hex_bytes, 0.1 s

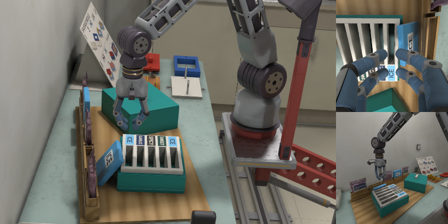R -57 748 1477, 0 100 -1, -100 0 -7, 13, tips 19 -15 147, 18 14 147, -18 14 147, -18 -14 146. Base. Camera 946, 3 43 90, 100 -7 0

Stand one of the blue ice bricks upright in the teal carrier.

7FC83586D7FF8017C6BDC8007D78018008388008008368018007D8802800800800
